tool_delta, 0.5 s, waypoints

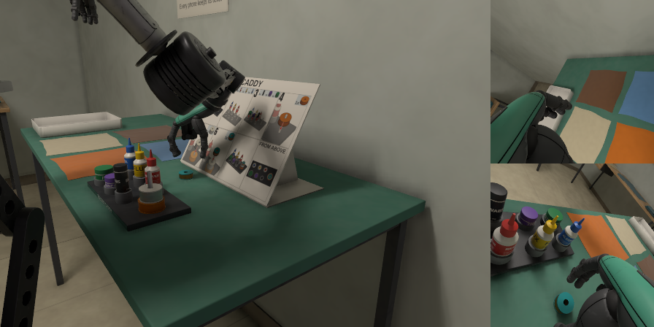R -146 252 884, 0 100 0, -96 -1 27, 58, tips 15 10 125, 24 83 126, 7 83 126, -10 40 66, -21 39 60. L -460 -90 1080, 0 100 0, -3 0 -100, 96, tips 15 12 123, 21 -106 124, 4 -106 125, -13 -107 122, -28 -104 102. Base. Camera 334, 0 30 95, 100 0 0

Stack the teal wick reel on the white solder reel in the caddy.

R473525543500499504501t500501500i500501500m500499500r500500499l500499499 L500500500 B500500500
